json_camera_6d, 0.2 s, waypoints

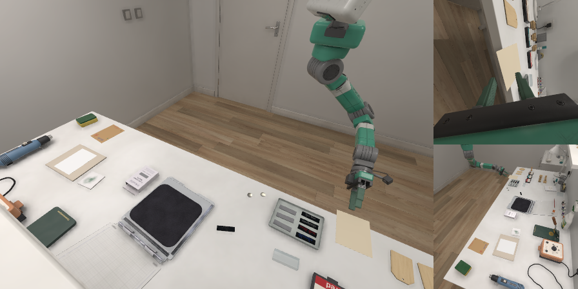R 520 230 753, -41 85 -34, -18 -44 -88, 41. Base. Camera 1422, 2 -77 -64
{"arm": {"position": [0.520, 0.230, 0.753], "rotation": [0.893, 0.302, -0.334, -0.181, -0.439, -0.880], "gripper": 0.041}, "base": [0.000, 0.000, 0.000]}

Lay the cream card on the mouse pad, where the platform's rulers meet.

{"arm": {"position": [0.511, 0.251, 0.750], "rotation": [0.893, 0.302, -0.335, -0.155, -0.491, -0.857], "gripper": 0.041}, "base": [0.000, 0.000, 0.000]}
